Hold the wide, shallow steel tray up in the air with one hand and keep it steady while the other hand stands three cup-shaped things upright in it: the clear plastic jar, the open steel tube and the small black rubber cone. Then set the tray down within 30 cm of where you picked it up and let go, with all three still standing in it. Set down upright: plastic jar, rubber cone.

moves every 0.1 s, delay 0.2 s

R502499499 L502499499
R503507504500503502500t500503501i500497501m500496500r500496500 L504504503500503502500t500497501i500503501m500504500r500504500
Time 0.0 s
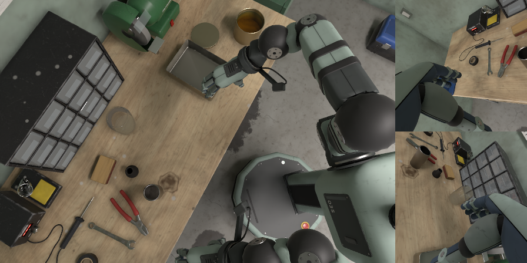C578 R520678314501600500404501472080t513490603i518589604m503590605r489590602e568604273 L505665217500600500596500527081t513510603i518411604m503411605r489410602e582612182

R504519511500508505500t500507501i500493501m500493500r500493500 L509511510501508504500t500493501i500507501m500507500r500507500
R506530518501512507500t500510501i500490501m500490500r500490500 L513518516501513505500t500490501i500510501m500510500r500510500
R507537522501514508500t500511500i500490500m500489500r500490500 L515521519501516507500t500489500i500510500m500511500r500510500
R507540523501516509500t500511500i500490500m500489500r500490500 L516523520501517508500t500490500i500510500m500511500r500511500
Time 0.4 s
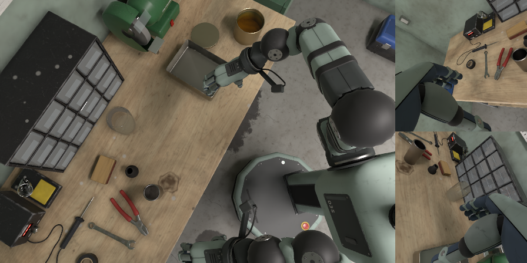C578 R521686318494600501402495482073t513497605i518581606m503583605r490583602e566605277 L507669221495600501599504517073t513503605i518419606m503417605r490417602e582612178

R507541524501516510500t500511500i500490500m500489500r500489500e482511542 L517523521502518508500t500489500i500510500m500511500r500511500
R508541524501516510500t500511500i500489500m500489500r500489500e483515551 L517523522502518508500t500489500i500511500m500511500r500511500
R507540523501516510500t500511500i500489500m500489500r500489500 L516523521501517507500t500489500i500511500m500511500r500511500
R507540523501516510500t500507500i500493500 L516523520501517507500t500496500i500502500m500501500r500505500
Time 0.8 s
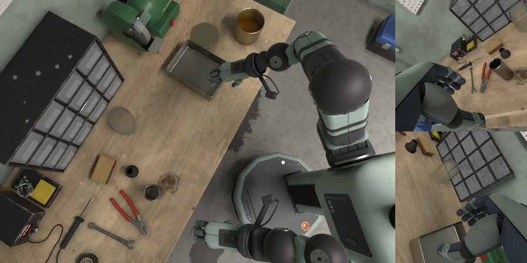C578 R523701328482598504402482502049t513508605i518570606m503570605r490571602e561608289 L513678229485599505599515494050t513492605i518430606m503430605r490429602e581613172

R506540523501516510500t500507499i500496499m500498499r500494500 L516522520502518508500t501486498i500506499m500504499r500504500
R506538521501515509500t500499500i500498500m500499500r500499500 L517523520502518508500t500500499i500503500m500503500
R505533518501513508500t500501500i500497500m500497500r500497500 L516523520501517508500t500499500r500502500
R504522512500509505500t500501500i500499500m500500501r500498500 L515522518501516507500t500493499i500505499m500502500
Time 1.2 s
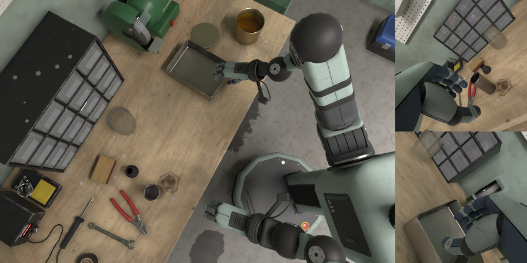C578 R525720340469594511410467527031t513518604i518561605m503562605r490561602e559623324 L520689239475596513590528467029t513480604i518439605m503438605r490438602e577617168

R503510505t501515497i500493498m500497499 L514520516501515506500t500500501i500500499
Rt500501500i500499500m500498500 L509513510501509504500i500499500
Rt500502500i500499500 L505505503501504502500e493508498
Rt500495501i500502501
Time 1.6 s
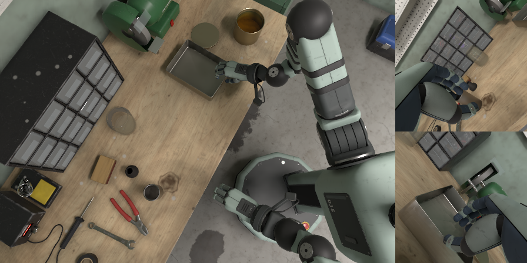C578 R526726343466593514414463535021t513524603i518556604m503560605r490559602e562631334 L524696246470594519580535451026t513479604i518441605m504439605r490439602e573622168

hold
Ri500501500
hold
R502499499
R503499498
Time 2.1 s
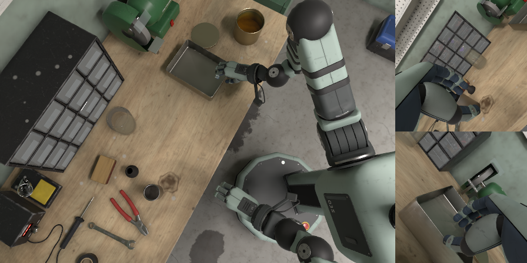C578 R526726343466593514414463534025t513520604i518558605m503559605r490559602e562631334 L524697247470593520578536450029t513482605i518440605m504439605r490439602e571623167

L502500499
hold
hold
R501500500
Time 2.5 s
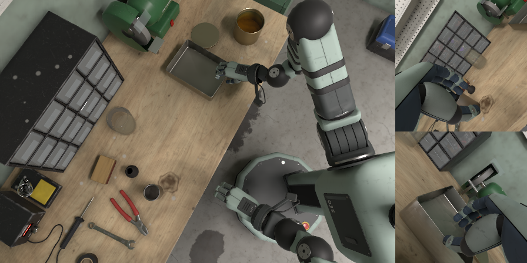C578 R526726343466593514414463534026t513520604i518558605m503559605r490559602e562631334 L525697247470593520579536450029t513482605i518440605m504439605r490439602e571623167

R500508501501500501500
R498518501
R499524501500501501500
R500524500
R501520499500500500500
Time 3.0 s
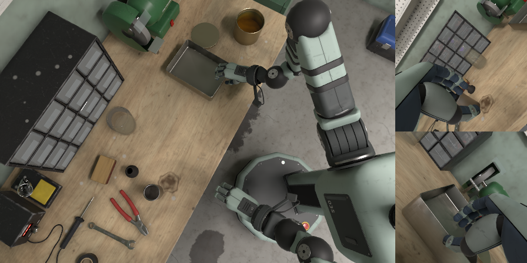C578 R525731344465593514414462534026t513520604i518558605m503559605r490559602e563639340 L525697247470593520579536450029t513482605i518440605m504439605r490439602e571623167

R501516498
R502509499
hold
hold
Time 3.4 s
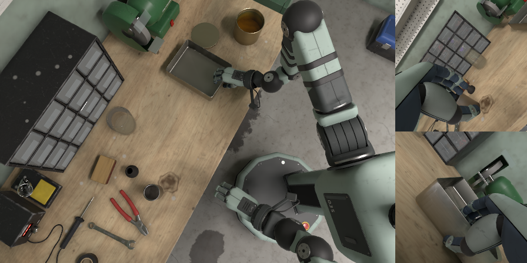C578 R525739344465593514414462535026t513520604i518558605m503559605r490559602e565646344 L525697247470593520579536450029t513482605i518440605m504439605r490439602e571623167

hold
Rt500503500i500498500m500496500r500496500 L501499499
Rt500504500i500496500m500495500r500495500
Rt500504500m500495500r500495500
Rt500504500i500496500m500495500r500495500
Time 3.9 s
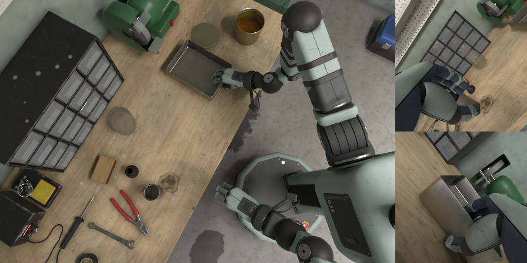C578 R525740344465593514414462535021t513522604i518556605m503556605r490556602e565647345 L524697247470593520579536450029t513482605i518440605m504439605r490439602e571623167

Ri500496500m500495500r500495500
Rt499503500i500496500m500495500r500495500
Rt499504500i500496500m500495500r500495500
Ri500496500m500495500r500495500
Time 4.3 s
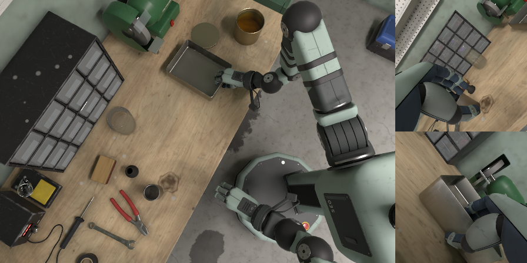C578 R525740344465593514414462535012t513526604i518552605m503549605r490550602e565647345 L524697247470593520579536450029t513482605i518440605m504439605r490439602e571623167

Rt500499500i500496500m500495500r500494500
R501499499i500495500m500495500
Ri500495500
Ri500495500
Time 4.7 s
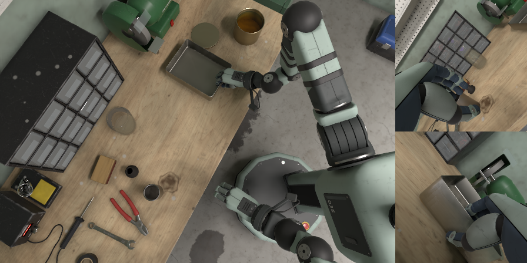C578 R525740344465593514414462535006t512527604i518547605m503543606r490543603e565647345 L524697247470593520579536450029t513482605i518440605m504439605r490439602e571623167

Rt501508498i500497498m500498498
Rt502518494i499492496m500495497r500496500
Rt503526489i499489494m501494496
Ri499488494m501494497
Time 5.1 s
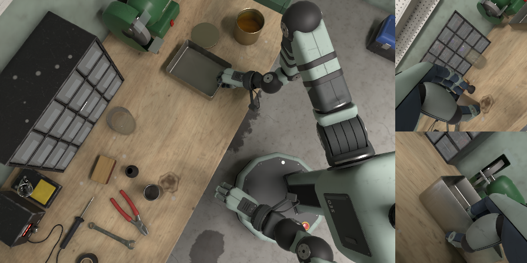C578 R525740344465593514414462535001t513528604i518542605m503541604r490542602e565647345 L524697247470593520579536450029t513482605i518440605m504439605r490439602e571623167

R501493499t502522490m501493496
R502481498t502522490i498487493m500492496r501495497
R501475493500495501500t502523489
R500477484500489501500t501525488m498491495
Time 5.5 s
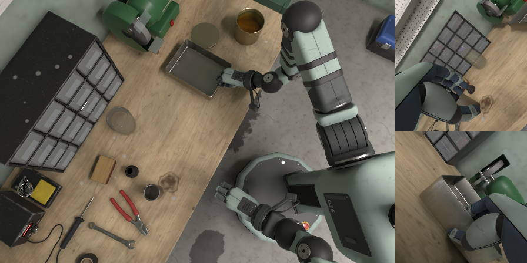C578 R525738344465593514414462535000t514531603i518543604m506540604r489539603e564646344 L524697247470593520579536450029t513482605i518440605m504439605r490439602e571623167

R499481478501485501500
R499485477501483501500
R498488477500482501500m501493495
R499490477500481500500
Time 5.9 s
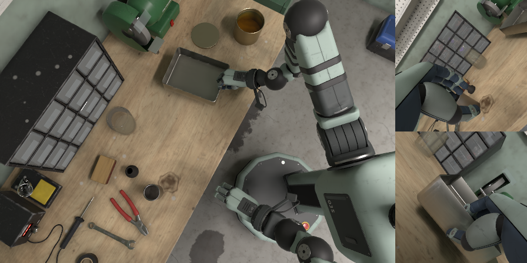C578 R524730337463593508410462520000t514530604i521542604m503540604r489539602e563637338 L524697247470593520579536450029t513482605i518440605m504439605r490439602e571623167

R499490477501482500500
R499490477500482501500
R498490478500482501500
R498489479500482501500
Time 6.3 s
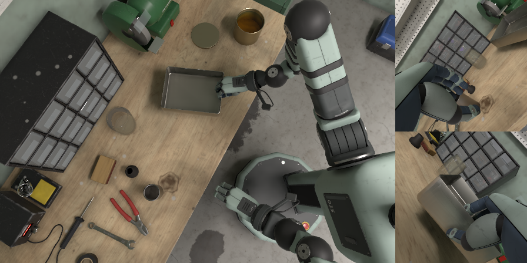C578 R523726325463593497407463492000t514530604i521542604m502539604r489538602e561631333 L524697247470593520579536450029t513482605i518440605m504439605r490439602e571623167

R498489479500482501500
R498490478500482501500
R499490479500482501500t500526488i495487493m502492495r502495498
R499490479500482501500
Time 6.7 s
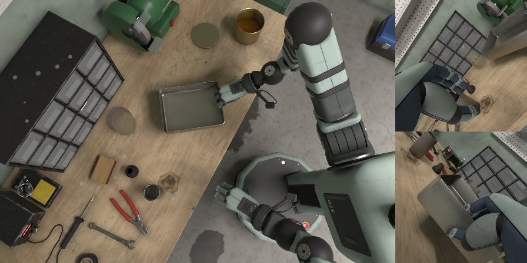C578 R522722317465593489412464470000t514530604i521542604m502539604r489539602e560628329 L524697247470593520579536450029t513482605i518440605m504439605r490439602e571623167

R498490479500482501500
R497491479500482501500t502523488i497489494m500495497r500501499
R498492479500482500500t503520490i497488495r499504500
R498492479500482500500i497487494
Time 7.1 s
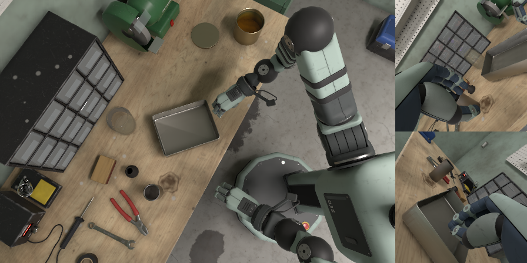C578 R521719308469593480423463448000t513538602i519541603m505537603r491534600e558624324 L525697247470593520579536450029t513482605i518440605m504439605r490439602e571623167

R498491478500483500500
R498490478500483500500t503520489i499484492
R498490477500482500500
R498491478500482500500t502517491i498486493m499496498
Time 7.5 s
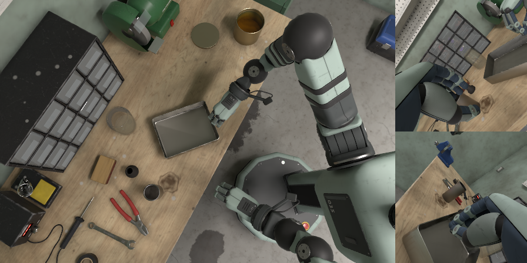C578 R520715299476593473439464430000t513538602i518542605m505538603r490538600e556622319 L524697247470593520579536450029t513482605i518440605m504439605r490439602e571623167

R499494486500489500500t501508496i499492497m499499500r500501501
Rt500500499i500497499m499502501r500502501
Rt500495501i501500500m500503502r500503501
R501499500500500500500 Lt500498500r500501500
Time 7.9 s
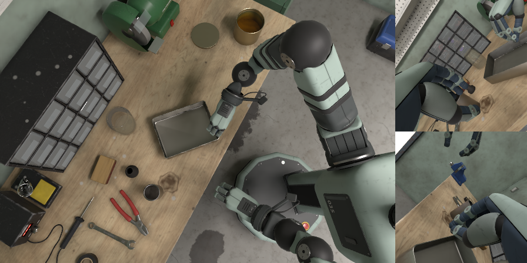C578 R519713291482593469454464419000t512538602i518543605m503538603r490539601e554620314 L524697246470593520579536450029t513482605i518440605m504439605r490439602e571623167

R491498502501501500500t500495501i500502501m499505502r499504501 L497504504500504500500t500497499i500501500r500502500
R478497505502503499500t500489501i501510501m499512501r499510501 L491510511500509500500t500493499i500503500m500501500
R465495509502505498500t500484501i500517501m500515501r499519501 L485516517501513500500t499500500i500502500
R456494512503506498500t500485501i499515500m501516500r500514500 L482519522501516500500t500502500i500501500
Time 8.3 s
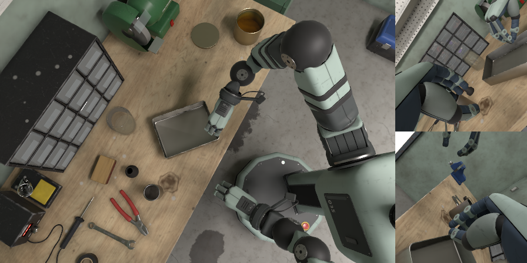C578 R516712292482594470453465419000t512532603i518544606m503543606r490543602e554620314 L523698248471593521577536447027t513479604i518440605m504440605r490440602e570624167

R453494513503506498500t500491501i499511500m501511500 L481520524500517501500m500501500
R453493513503506498500i499505499r501505499 L481520524500517501500
R454493513503506498500 L481520523501518501500
R454493513503506498500t500501500i500500499 L481520522501518500500
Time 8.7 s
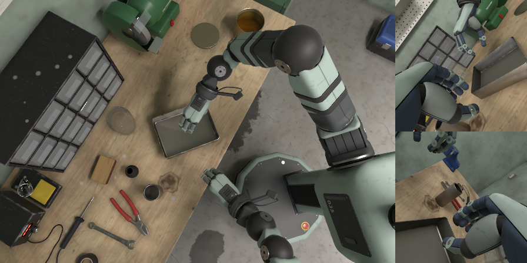C578 R494710298483595475445470422032t512516604i518562606m503561606r489559602e550623313 L514708259477593528560536429026t513480604i518442605m504441605r490441602e560639168

R453493512503506498500r500501500 L482520523501517500500
R453493513503507498500 L481520524501517500500
R453493513504507498500 L481520524500517501500
R453493513504506498500 L481520523500517501500
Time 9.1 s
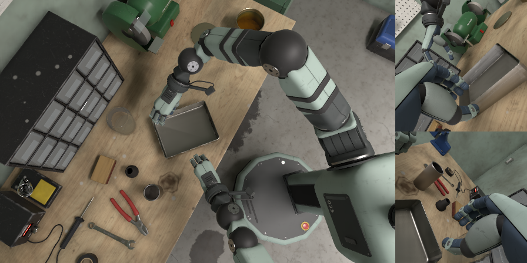C578 R476708302485597480438475425032t512517604i518562605m503561606r490562602e546628314 L507716268484593533543537417026t513480604i518442605m504441605r490441602e555648173

R454493512503506499500 L483518521501516500500
R454494512503506499500 L485515518501513500500
R464502510503505499500 L491509511500508501500
R477513507502504500500 L497502504500503501500
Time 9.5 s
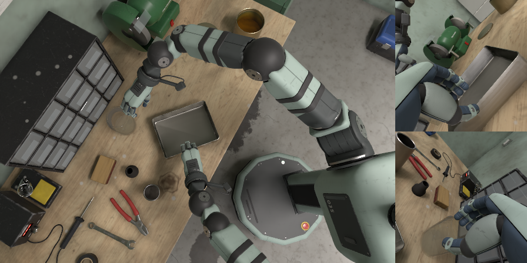C578 R453706308487598486430481431032t512517604i518562605m503562606r490562602e537643317 L498725279493593537519537409026t513480604i518442605m504441605r490441602e551666190

R489513503
R498505500 L502498498
hold
R503499498
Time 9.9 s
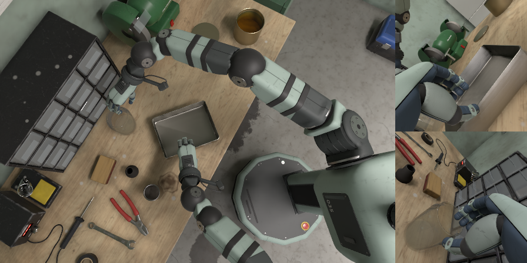C578 R446711311488599488428483433032t512517604i518562605m503562606r490562602e533654318 L497726280493593537516537409026t513480604i518442605m504441605r490441602e552669193

R503499498500500500500
hold
L502499499
L503498499
hold
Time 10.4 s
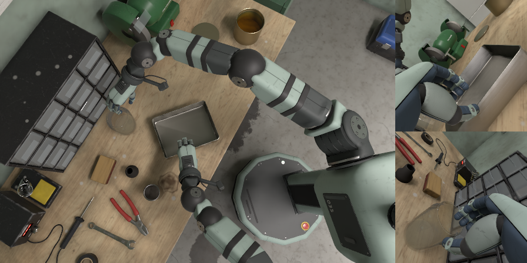C578 R446711311488599488428483433032t512517604i518562605m503562606r490562602e533654318 L497726280493593537517537409026t513480604i518442605m504441605r490441602e552669193

hold
hold
L502509503
L503518506
L503523505
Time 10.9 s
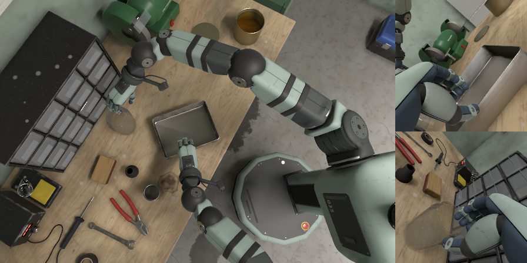C578 R446711311487599488428483433032t512517604i518562605m503562606r490562602e533654318 L497726280493593537517537409026t513480604i518442605m504441605r490441602e552668193

L502523501e503530505
L502522499e503530503
R503499498 L502517497e503525504
L502509499e503514506
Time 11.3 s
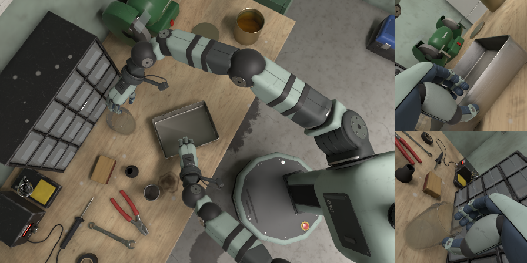C578 R446711311487598488428483433032t512517604i518562605m503562606r490562602e533654318 L497735283493593537517537409026t513480604i518442605m504441605r490441602e552677196

L503502499500500500500e502507504
Le500502504
hold
hold
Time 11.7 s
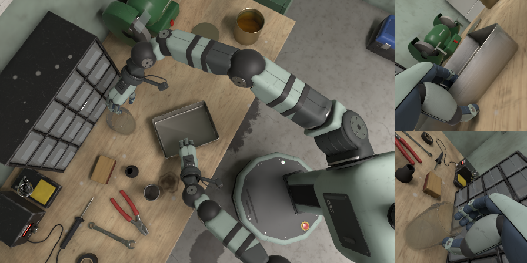C578 R446711311487599488428483433032t512517604i518562605m503562606r490562602e533654318 L497740282494593537517537409026t513480604i518442605m504441605r490441602e553683196

hold
L502499499
Lt500497500i500503500m500503500r500504500
Lt500496500i500505500m500504500r500505500
Lt500496500m500504500r500505500
Lt500496500i500505500m500504500r500505500
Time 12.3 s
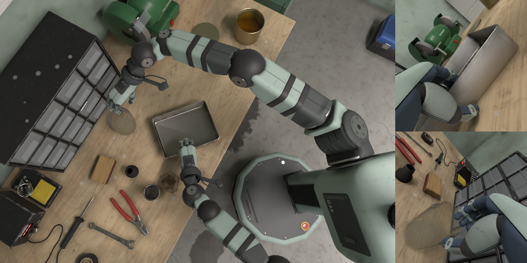C578 R446711311487599488428483433032t512517604i518562605m503562606r490562602e533654318 L497740282494593537517537409025t513480604i518442605m504442605r490442602e553683196

Lt500497500i500505500m500504500r500505500
Lt500497500i500505500m500504500r500505500
Lt500497500i500505500m500504500r500505500
Lt500501500i500505500m500504500r500505500
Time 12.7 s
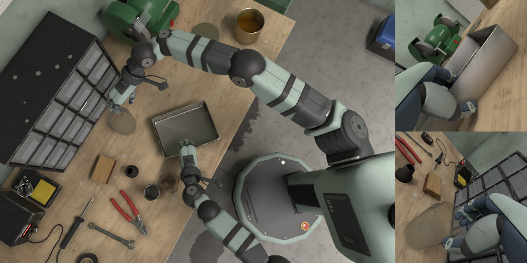C578 R446711311487599488428483433032t512517604i518562605m503562606r490562602e533654318 L497740282494593537517537409014t513475604i518449605m504448605r490449602e553683196

Li500505500m500504500r500505500
Li500505500m500505500r500505500
Lm500505500
Lm500505500
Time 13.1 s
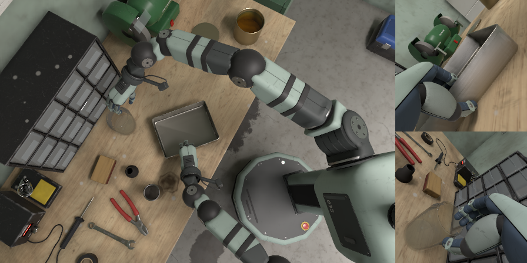C578 R446711311487599488428483433032t512517604i518562605m503562606r490562602e533654318 L497740282494593537517537409009t513475604i518455606m504453605r490455602e553683196

Lt500493498i500505498m500500499r500504500
Lt501481494i499511496m500502498
Lt503472489i498515493m500504497
Lt503472488i498514493m500505497
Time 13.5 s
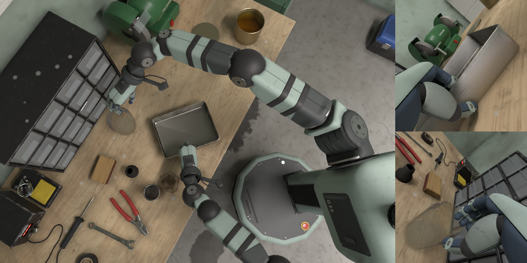C578 R446711311487599488428483433032t512517604i518562605m503562606r490562602e533654318 L497740282494593537517537409006t513476604i518458605m504457605r490458603e553683196

Lt503473488i498516492m500505498r500501500
Lr501506497
L502492499m501505498
L503483498r502507496
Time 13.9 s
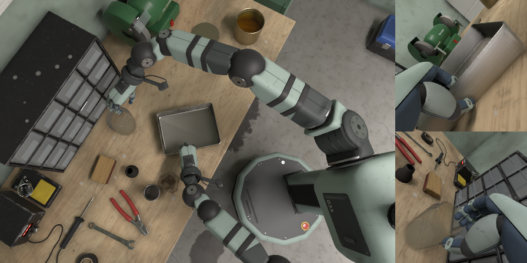C578 R446711311487599488428483433032t512517604i518562605m503562606r490562602e533654318 L497740282494593536517537409000t513470603i518460605m503459603r489459603e553683196

L505476495501496500500
L511473489501491500500r501504498
L516475484501488500500
L518480482501486500500
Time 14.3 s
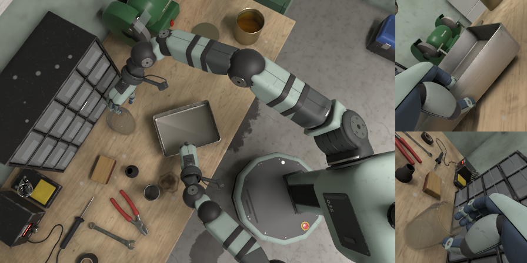C578 R446711311487599488428483433032t512517604i518562605m503562606r490562602e533654318 L498735282493593536519537409000t513470604i517460605m504460603r490462602e552679192

L518484483500485500500
L518485483500485500500
L518484484500485499500e502493478
L518485483500485499500
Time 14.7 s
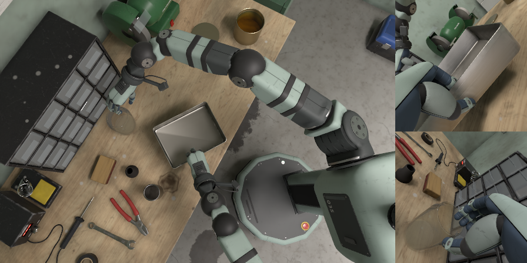C578 R446711311487599488428483433032t512517604i518562605m503562606r490562602e533654318 L504726275486593534537536414000t513470604i517460605m504460603r489462602e551672176

L517485483500485500500
L517485483499485500500
L517485483499486500500
L517485483500486500500
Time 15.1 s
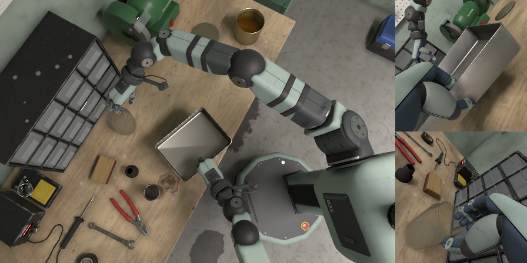C578 R446711311488599488428483433032t512517604i518562605m503562606r490562602e533655318 L511721268480593529555536424000t513470604i517460605m504460603r489462602e552668168

L517485483500485500500
L517485483500485500500
L518486484499485500500e501484510
L517487484499485500500m500505497r502504498e501484514
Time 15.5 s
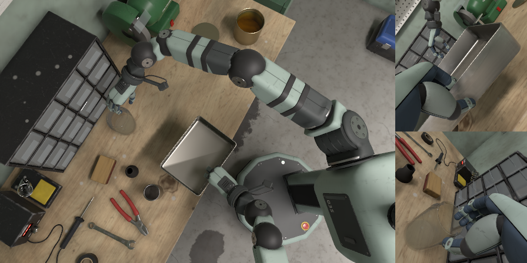C578 R446711311487599488428483433032t512517604i518562605m503562606r490562602e533655318 L518714260474594523572534440000t513470604i517460605m504460603r489462602e553659166

L514495486500487500500
L510509491500492500500
L505514495500496500500
hold
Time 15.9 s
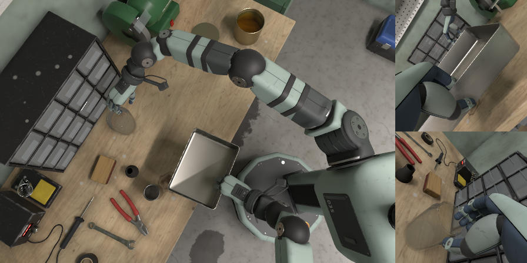C578 R446711311487599488428483433032t512517604i518562605m503562606r490562602e533655318 L523711254471594517582534453000t513470604i517460605m504460603r490462602e554654170

L502501499
L503499499500500501500
hold
hold
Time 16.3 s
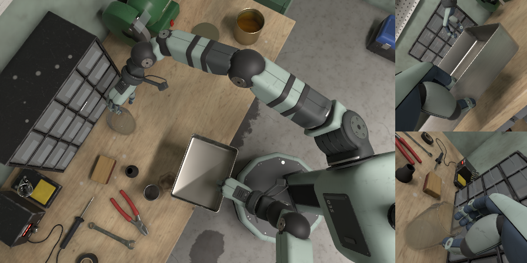C578 R446711311488599488428483433032t512517604i518562605m503562606r490562602e533655318 L524715253471594516583533456000t513471604i517460605m504460603r490462602e553655172

R504509495501501500500 L501498500500500500500
R505519492 L501498500500500498500
R504523493 L501498499499500496500
R503524497 L501498499499500496500
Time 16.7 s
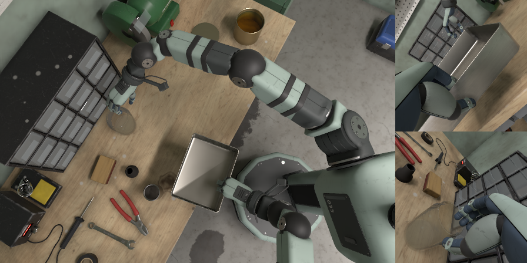C578 R446712310487599489428483433032t512517604i518562605m503562606r490562602e533654318 L524715253471594516583533456000t513470604i517460605m504460603r490462602e553655172

R503521499 L501498500500500497500
R502517499 L501498500500500497500
R503509499
R503502499
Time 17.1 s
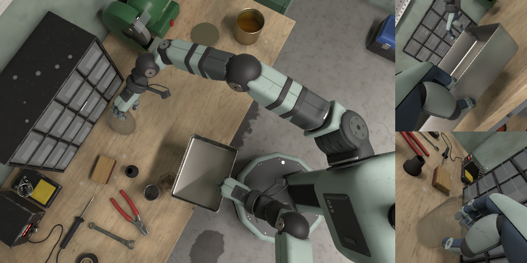C578 R447723309488599489427483433032t512517604i518562605m503562606r490562602e532657317 L524715253477596515585527455000t513470604i517460605m504460603r490462602e553655171

hold
Li499515493
hold
hold
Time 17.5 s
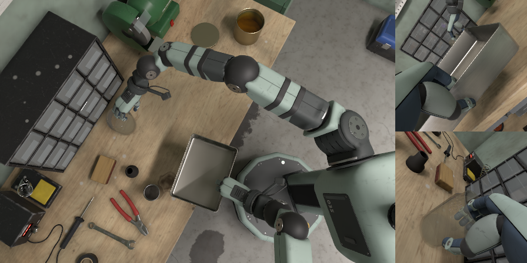C578 R447725309487599489427483433032t512517604i518562605m503562606r490562602e531659317 L524714253479597514586526455000t513470604i517460605m504460603r490462602e553655171

R503498498
hold
R503498498
hold
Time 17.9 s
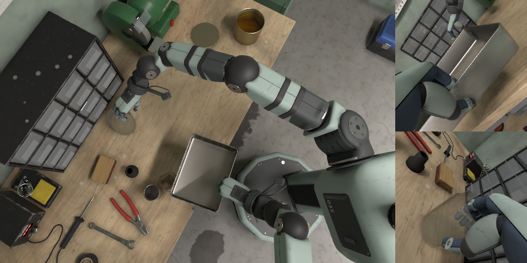C578 R447725309488599489427483433032t512517604i518562605m503562606r490562602e531659317 L524714253479597514586526455000t513471604i517460605m504461603r490462602e553655171

Lm500505496
hold
Rt500503500i500497500m500495499r500497500
Rt500505500i500496500m500494499r500496500
Ri500496500m500494499r500496500
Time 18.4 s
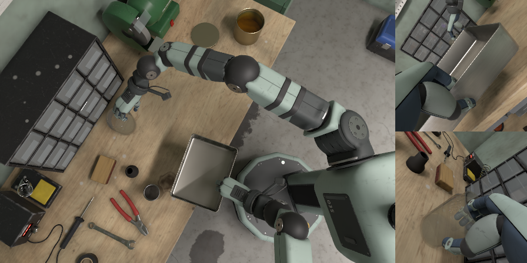C578 R447725309488599489427483433031t512517604i518562605m503561606r490562602e531659317 L524714253479597514586526455000t513471604i517460605m503461602r490463602e553655171

Rt500504500i500496500m500495500r500496500
Rt500504500i500496500m500496500r500496500
Rt500504500i500496500m500496500r500496500
Rt500504500i500496500m500495500r500496500
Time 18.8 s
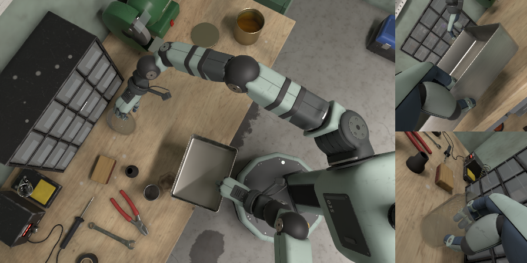C578 R447725309488599489427483433021t512522604i518557605m503555605r490557602e531659317 L524714253479597514586526455000t513471604i517460605m503461602r490463602e553655171

Rt500504500i500496500r500496500
Rt500504500i500496500m500495500r500496500
Rt500504500i500496500m500495500r500496500
Rt500504500i500496500m500495500r500496500
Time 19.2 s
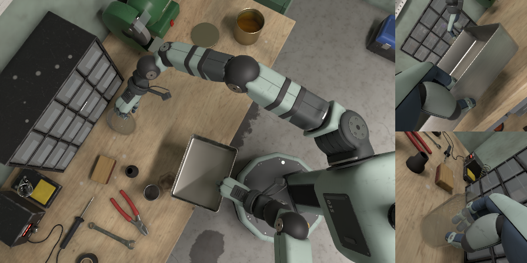C578 R447725309488599489427483433011t513527604i518552605m503549605r490552602e531659317 L524714253479597514586526455000t513471604i517460605m503461602r490463602e553655171

Rt500504500i500495500m500495500r500496500
Rt500499500i500497500m500499500r500496500
Rt500505498i500499499r500494500
Rt501510497i500498499m500499499
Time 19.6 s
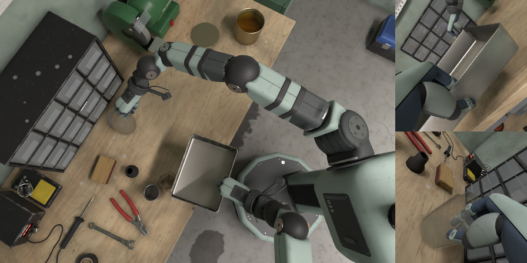C578 R447725309487599489427483433003t513530605i518548605m503544606r490548602e531659317 L524714253479597514586526455000t513471604i517460605m503461602r490463602e553655171

Rt501514495i499496498m500498498r500499499
R503492498t501512496r500499499 Li499514493m501505497
R503480498500500500500t501512496i500494498m500497499
R505466497i500494498r500499500
